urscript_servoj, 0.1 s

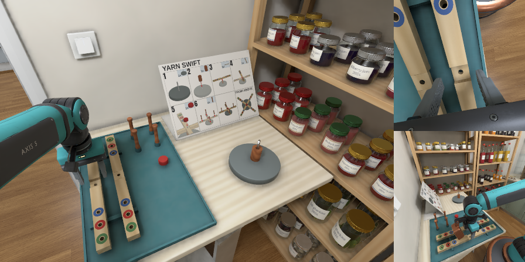R joints -85 -11 120 0 71 -20, 100 466 70, 0 0 -100, -96 -27 0, 54. Base. Camera 329 -12 596, 14 77 -63, 98 -17 1
servoj([-1.4893, -0.1868, 2.0944, -0.0057, 1.2365, -0.3486])
rq_move(130)
set_base([0.000, 0.000, 0.0000])

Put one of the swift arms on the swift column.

servoj([-1.4904, -0.1865, 2.0965, 0.0035, 1.2305, -0.3484])
set_base([0.000, 0.000, 0.0002])
